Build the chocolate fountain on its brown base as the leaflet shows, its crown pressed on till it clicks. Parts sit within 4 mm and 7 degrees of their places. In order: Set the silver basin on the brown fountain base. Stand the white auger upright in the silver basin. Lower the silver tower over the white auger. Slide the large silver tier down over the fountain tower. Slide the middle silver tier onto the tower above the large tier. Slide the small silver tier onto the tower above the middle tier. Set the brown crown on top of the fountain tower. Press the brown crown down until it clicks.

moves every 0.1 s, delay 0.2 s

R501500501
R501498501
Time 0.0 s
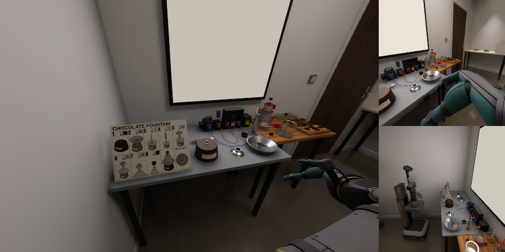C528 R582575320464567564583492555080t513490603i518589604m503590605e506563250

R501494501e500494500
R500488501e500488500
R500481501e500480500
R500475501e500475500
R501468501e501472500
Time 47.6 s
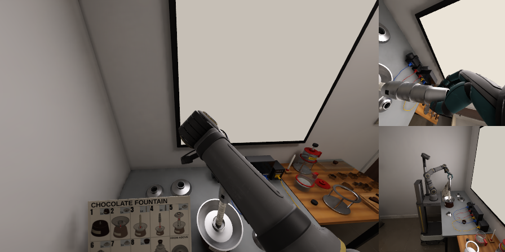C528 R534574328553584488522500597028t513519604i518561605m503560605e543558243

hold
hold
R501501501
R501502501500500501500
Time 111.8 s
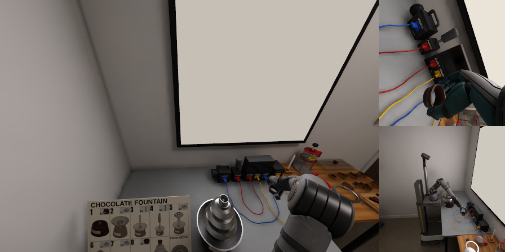C528 R616659367532594508477500597047t513509605i518569605m503569605e568569290

R432454475499466501500
R432454474499466501500
R434452473499466501500
R437450473500467500500
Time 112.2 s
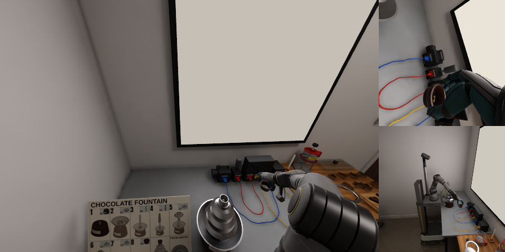C528 R598645360528594517448500585047t513509605i518569605m503569605e559561281

R440447472500468501500
R442446472500469501500
R442446469499470501500
R440450467499470500500
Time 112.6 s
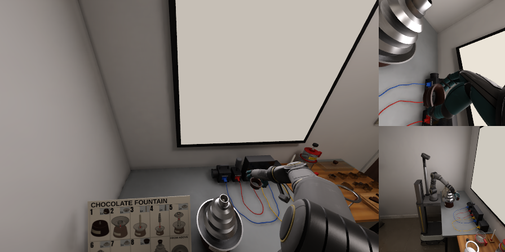C528 R575627350519594527419500558047t513509605i518569605m503569605e543555268

R437458464499471500500
R435468461499471500500
R436480461499473501500
R440489464499475501500
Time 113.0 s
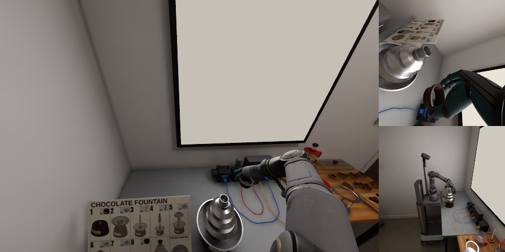C528 R555612339511594531405501530047t513509605i518569605m503569605e532555257

R451497470500480501500
R462502478500485501500
R476504486500490501500
R487504493
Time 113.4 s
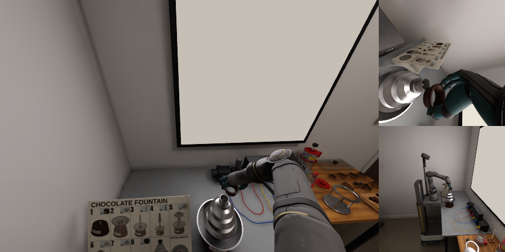C528 R538610329503594533400501507047t513509605i518569605m503569605e525558247

hold
hold
hold
hold
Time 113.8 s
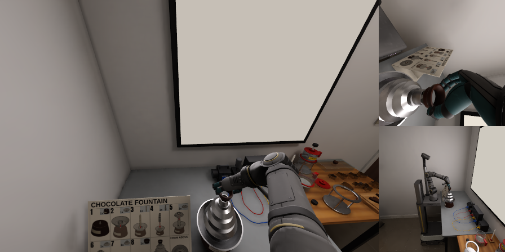C528 R535611327501595533400500502047t513509605i518569605m503569605e524559245

hold
hold
R501500501
R501501502
hold
hold
R501500501
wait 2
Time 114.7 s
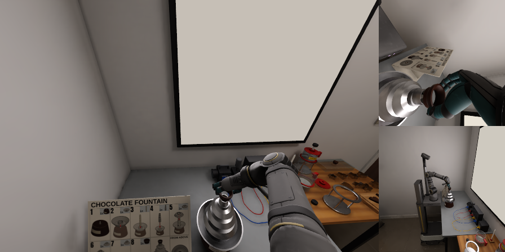C528 R535611327501595533400500502047t513509605i518569605m503569605e525559246

hold
R501501501
R500502501
R500504501
R500506501
R500507501500500499500
R500508501
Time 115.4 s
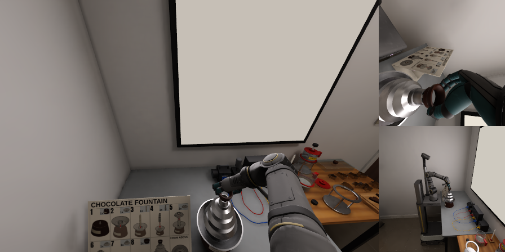C528 R535612327501595533400500502047t513509605i518569605m503569605e525559246

R500507500
R500507500
R500507501
R501508501
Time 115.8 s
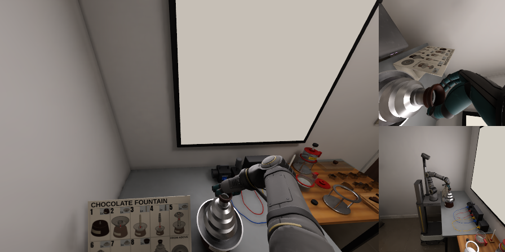C528 R535614327501595533400501502047t513509605i518569605m503569605e525559246

R501508501
R501507501
hold
R500503501
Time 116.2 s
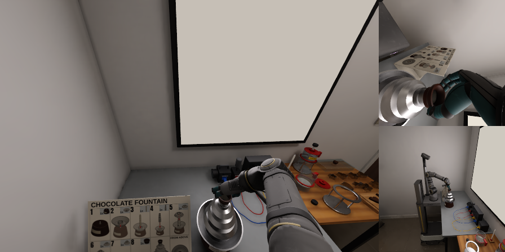C528 R535617327501595533400501502047t513509605i518569605m503569605e525558246

R501500501
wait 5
Rt500510499i499493499m501496499
R500500501t499500500i500499500m500499500
Rt500499500i500501500m500501500
Rt500499500i500502500m500502500
Rt500499500i500502500m500503500
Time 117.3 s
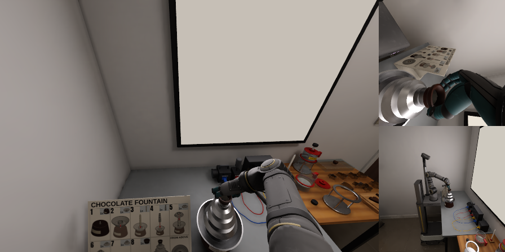C528 R535617327502595533400501502050t512507605i518570605m503570605e525558246

Rt500498500i500503500m500503500
Rt500493500i500506500m500507500
Rt500495500
Ri500504500
hold
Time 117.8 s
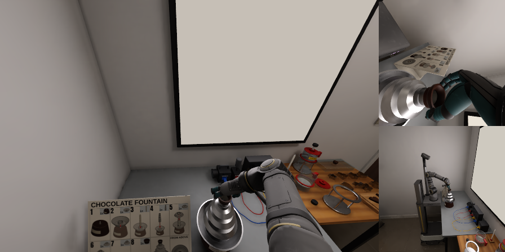C528 R535617327502595533400501502062t512502605i518576605m503576605e525558246

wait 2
R501499501499500500500
R501497502498500500500
R501494502494500500500
R501492503490500501500
R501490503486500501500
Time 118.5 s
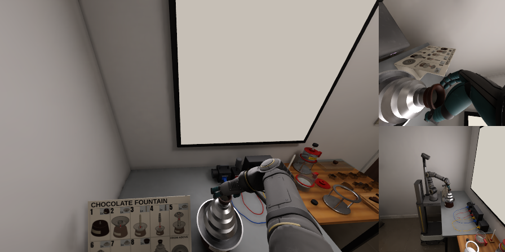C528 R535617327502595532400501502064t512501605i518578605m503578605e525558247

R502490504485500501500
R502492503489500501500
R501494502493500500500
hold
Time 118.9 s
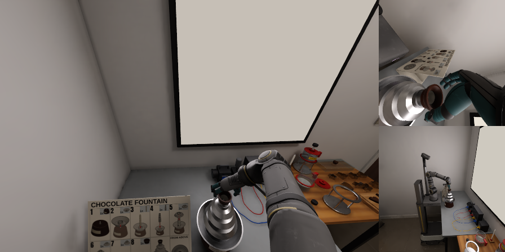C528 R535614327501598518400500502064t512501605i518578605m503578605e529556252

R500498501
hold
hold
hold
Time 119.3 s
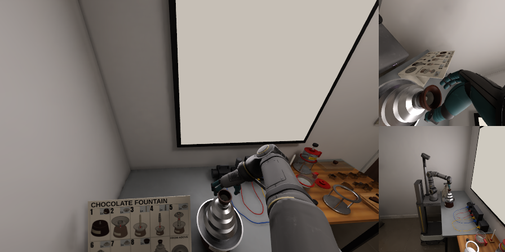C528 R535613327501599514400501502064t512501605i518578605m503578605e530556253

R501499501t501505500i500494500m500495500
R501498501t501511500i500488500m500489500
R500498501t500511500i500488500m500488500
Rt500502500i500499500m500496500
Rt501513498i499492499m500496499
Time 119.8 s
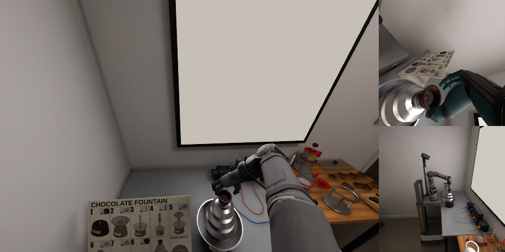C528 R535612327501599514400501502049t513508605i518569605m503571605e530556253

Rt500501500i500497500m500497500
Rt500504500i500496500m500496500
R501501501t501516497i500489498m500493499
R501503501t500501500i500500501m500499500
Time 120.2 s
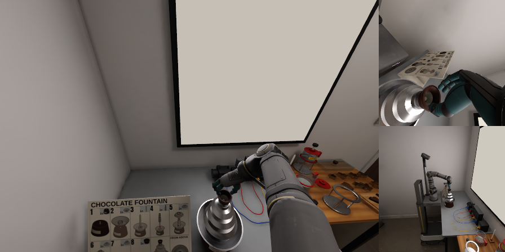C528 R535612327501599514400501502036t513515604i518563605m503565605e530556253

R501506501i500503500
R501508501
R501509501i500502500
R500508501
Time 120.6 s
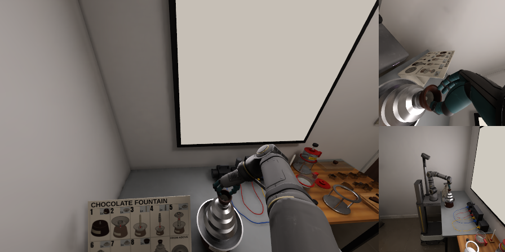C528 R535614327501599514400501502033t513517604i518563605m503563605e530556253

R501509501
R501510501
R501511501t500499500
R501512501
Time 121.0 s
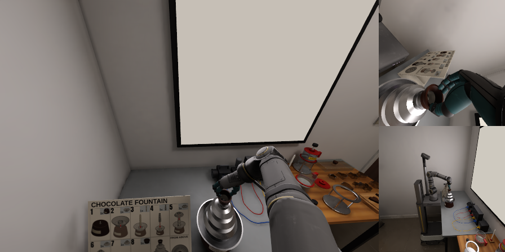C528 R535615328500599514400500502034t513516604i517563605m503563605e530556253

R501512502
R501513502499500499500
Ri502501502
Ri502502502
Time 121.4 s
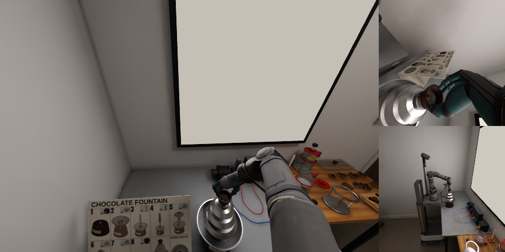C528 R535615328499599514400499502035t512515604i517562604m503563605e530556254

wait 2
Ri502503502
Rt500501501
Ri502504503
hold
Rt500501500
Rt500499500i503506501m500502500
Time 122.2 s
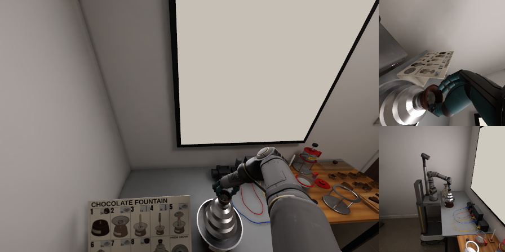C528 R535615328498599514400498503034t513515605i517562605m503563605e530556254

R501513502t500492500i503513501m500507500
R502510502t500484499i504520499m500512500
R503503501501500497500t501475498i504527497m500516500
R505492501504500497500t500479498i503522493m500518500
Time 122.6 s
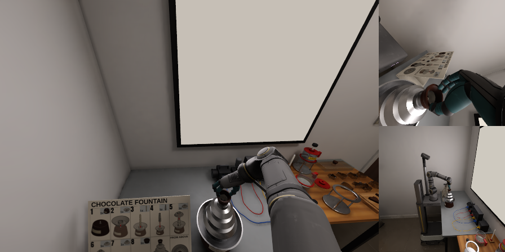C528 R535615328498599514400497503042t513513605i518569606m503568605e530556254

R510478500509500498500i502519493m500515500
R519466500514500500500i499506497m500512499
R532465500519500502500t500499500i497495503m500504500
R542469500521500502500i497492505
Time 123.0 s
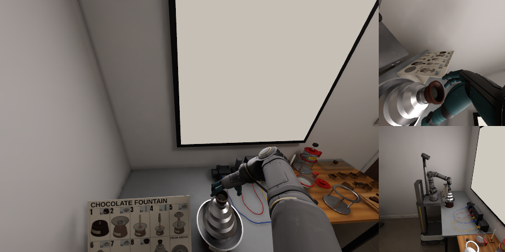C528 R536611327499598519400499502080t513490603i521598600m503588606e529556251

R550477501520500502500
R553484502516500502500i499496502
R548491502510500501500
R538495503506500501500
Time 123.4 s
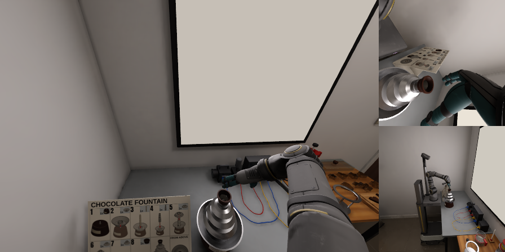C528 R549602328497592540400496502080t513489603i518591604m503590606e530556251

R525497502
R515499502
hold
R503500501
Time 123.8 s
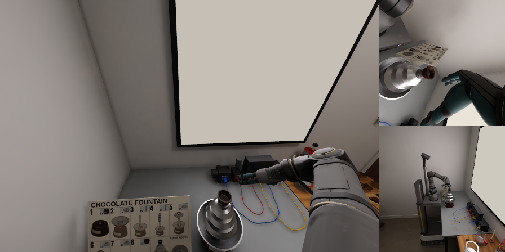C528 R561600329495589546400494501080t513489603i518589604m503590606e534555255

hold
hold
hold
hold
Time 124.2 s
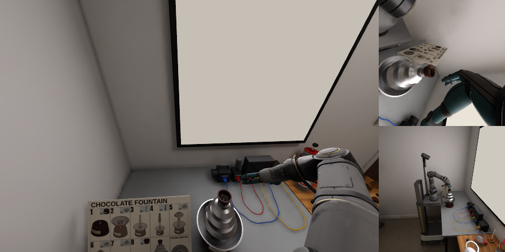C528 R562600329496588546400494501080t513489603i518589604m503590606e535555256

hold
hold
hold
hold
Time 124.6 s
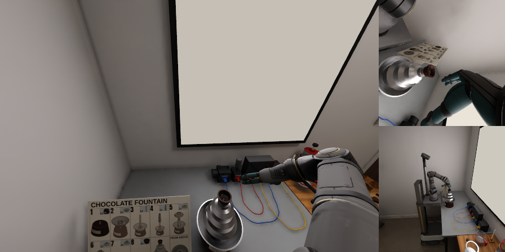C528 R562600329496589546400494501080t513489603i518589604m503590606e535555256

hold
hold
hold
hold
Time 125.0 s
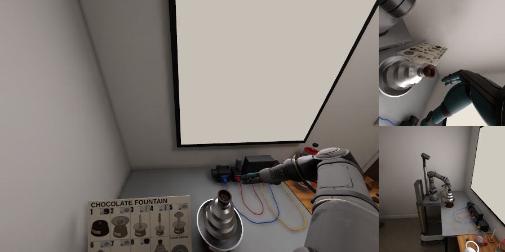C528 R562600329496589546400494501080t513489603i518589604m503590606e535555256

done
